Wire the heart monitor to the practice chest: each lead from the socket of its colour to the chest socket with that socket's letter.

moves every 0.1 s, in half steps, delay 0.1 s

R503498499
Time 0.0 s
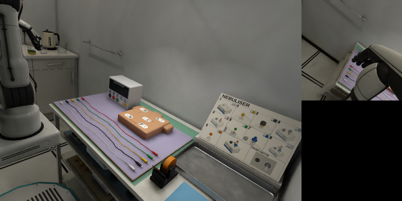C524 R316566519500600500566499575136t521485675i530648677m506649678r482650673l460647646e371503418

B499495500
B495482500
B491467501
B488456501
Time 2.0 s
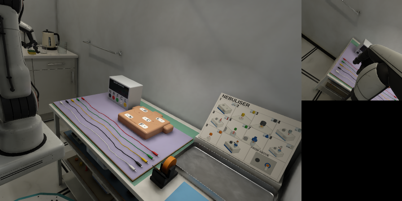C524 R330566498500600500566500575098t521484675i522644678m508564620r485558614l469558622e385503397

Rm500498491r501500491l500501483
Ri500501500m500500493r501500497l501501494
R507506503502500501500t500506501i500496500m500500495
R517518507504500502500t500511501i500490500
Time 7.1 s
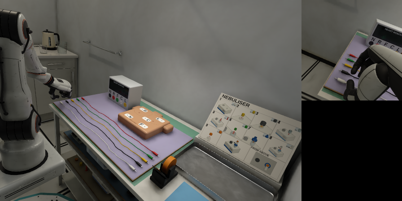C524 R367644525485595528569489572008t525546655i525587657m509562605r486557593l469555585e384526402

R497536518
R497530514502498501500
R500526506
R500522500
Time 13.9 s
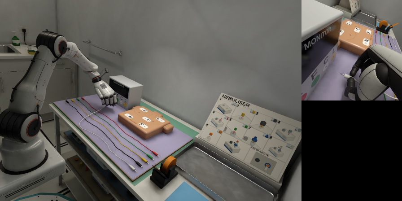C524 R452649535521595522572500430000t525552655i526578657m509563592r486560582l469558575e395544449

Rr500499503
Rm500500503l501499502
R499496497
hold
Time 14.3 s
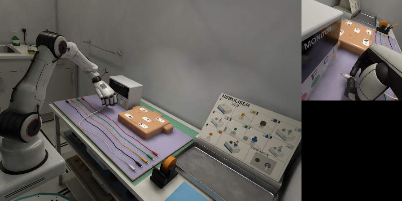C524 R452649535521595522572500431000t525552655i526578657m509563595r486559585l470557577e395544449

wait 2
R511498505t500504498i501495498
R522498515499502502500t500507497i501493496m500500498r500501498l500501499
R529500523m500500496r500501497l500501497
R532500526t501508496i502492495r500501496
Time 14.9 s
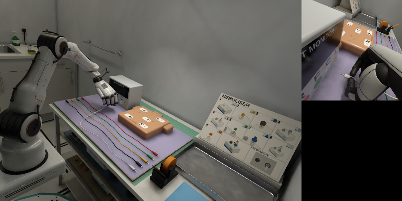C524 R454649537521595522572500430000t525552655i526578657m509563595r486559585l470557577e396545450

R528500522t501510496i502490495m500501496r499501497l500501497
R519498517t501512495i502489494r499501497
R513498510t501510495i502490494m500501498l500501498
R510496508t501507497i502493496m500501498r500501498
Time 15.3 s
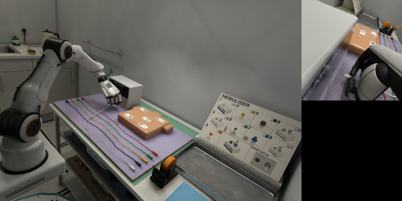C524 R459650542520596521571500430000t525553655i526578657m509564590r486560581l469559573e399550455

R508498506
R508498506
R507498505
R506496502
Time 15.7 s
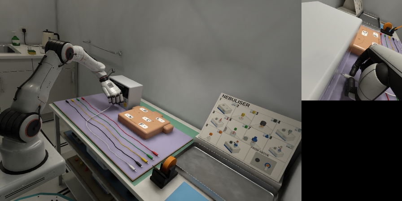C524 R461649544521596521571500430000t525553655i527578657m509565588r486561579l469559572e400551456

R506496502
Rt502508496i501491495m500499501
Rt502510495i501489494
R501498498t502512494i502488493
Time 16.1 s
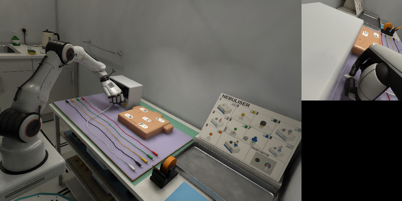C524 R462649545521595521571500430000t524553655i527578657m509564589r486561579l469559572e400552457

Rt502514493i502487492
Rt503518491i503483489
Rt503520489i503480487
Rt504523487i504478485
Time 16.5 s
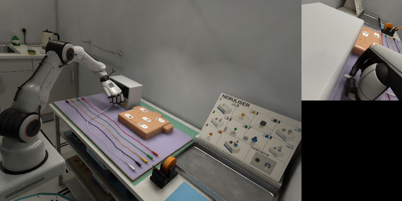C524 R462649545521595521571500430000t524553655i526578657m510564589r486561579l469559572e400552457

R504498502t504524486i504477484
R505498504
R506498502
R508498501
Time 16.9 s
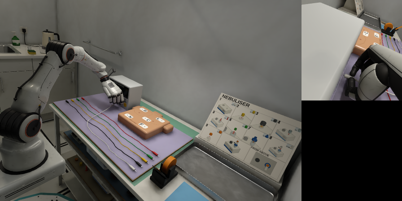C524 R462649545521595521571500430000t524553655i526578657m510564589r486561579l469559572e400552457

R509496504
R509498504
R510498506
R512496507
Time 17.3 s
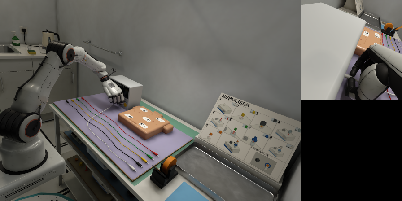C524 R463650546521596521571500430000t524553654i526578657m510564589r486561579l469559572e400553458

R512496507
R510496506
hold
hold
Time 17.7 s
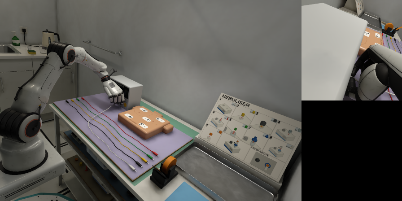C524 R464650547521596521571500430000t523554654i526578657m510564589r486561579l469559572e401554459

R508496501500498500500t504518491i504482489
R504496500t501506498i501493497
R503496497t500499500i500501500
hold
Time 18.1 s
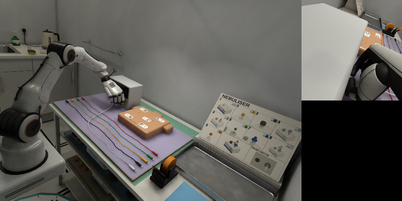C524 R464650547521595521572500430000t523553655i526578657m510564589r486561579l469559572e401553458

Rt500498500i499503500
Rt500498500
R500498496t501494500i499507500m500499502r500499502l500499502
Rt501493500i499506500m500499508
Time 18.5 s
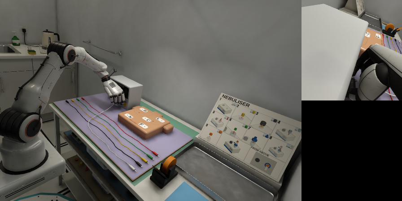C524 R464649547521596521572500430001t523550655i526581657m510564589r486561579l469559572e401553458

Rt501495500m499499508r500497509l501497507
R499496497t501499500m499500509r500498506l501499504
R496486494t501501500i500501499m500500503l501498508
R493476491i500500499m500500503r500500503l501499506
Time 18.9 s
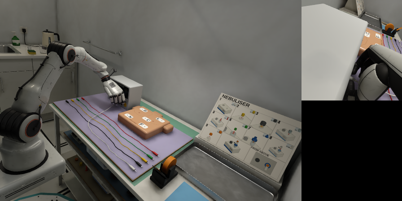C524 R464649546520596521572500430008t524545655i525587657m509562599r486558587l469557578e401553458

R485470483t500501500m500500503
R477474473r500500503
R469482465m500500503r500500503l501500501
R466490462m500500503r500500503
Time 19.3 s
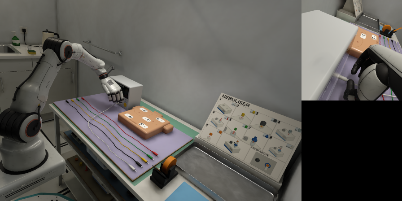C524 R460644542521595522572500431007t524546655i525587657m509562602r486558590l469555584e399549454

R472494469m500500503r500500503
R481496477r500499502
R492498488
R498498495
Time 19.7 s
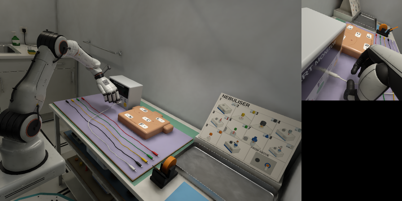C524 R454643537521595522572500431007t524546655i525587657m509562605r486557593l470555584e396544448

hold
hold
R491498496500496500500
R476498495500488500500
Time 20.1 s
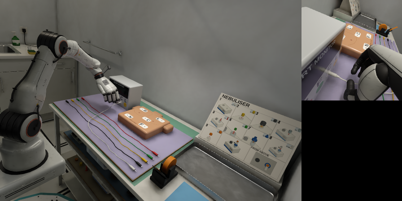C524 R454643537520596521572500431007t524546655i525587657m509562605r486557594l470555584e396544448

R461498495501480498500
R451500493501474498500
R442500493501468498500
R436500493501464498500
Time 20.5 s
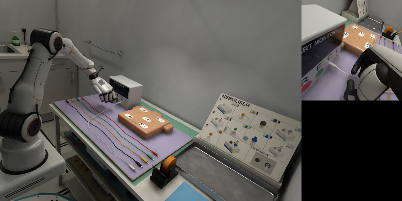C524 R445643536518595525583499444007t524546655i525587657m509562605r486557594l470555584e392540443

R434500492501464498500
R434500492501464498500
R436500493501464498500
R436500493501464498500
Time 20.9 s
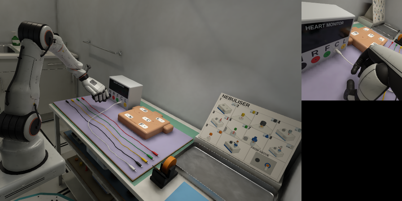C524 R430644536513595529595497469007t524546655i525587657m509562605r486557594l470555584e387535434

R436500493501464498500
R433502494501464498500
R433502494500462500500
R435500495500464500500
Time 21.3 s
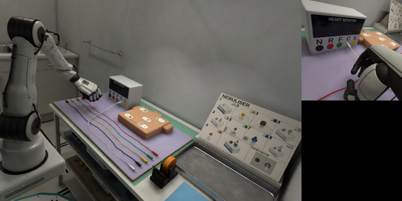C524 R415644535506595532600495496007t524546655i525587657m509562605r486557594l470555584e384531426

R437500496503464499500
R437500496503464499500
R436502493500462500500
R435502495500462500500
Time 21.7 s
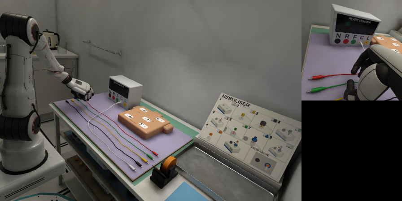C524 R400645535499594533597493523007t524546655i525587657m509562605r486557594l470555584e383529418

R435502495501464498500
R437502496501464498500
R437504496500464500500
R436504497500464500500
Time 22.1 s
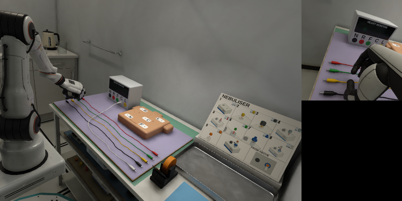C524 R385646534492595532587491549007t524546655i525587657m509562605r486557594l470555584e382528413

R443506496500466500500
R451508497502470501500
R467510497502478501500
R481510499502486501500
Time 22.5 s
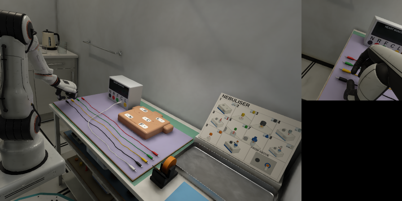C524 R373648533486595529572490568007t524546655i525587657m509562605r486557594l470555584e382527410

hold
hold
R503498499
hold
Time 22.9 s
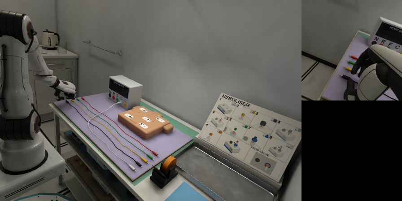C524 R371649533485594529570490571007t524546655i525587657m509562605r486557594l470555584e382527411

hold
hold
hold
R503500499
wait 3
R502506510
R507514520500498500500
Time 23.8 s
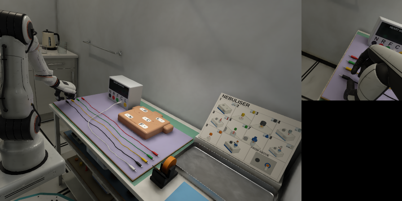C524 R372649533485594529570490571007t524546655i525587657m509562605r486557594l470555584e382527411

R509522521
R509522515
R506520507500500500500
R502518501
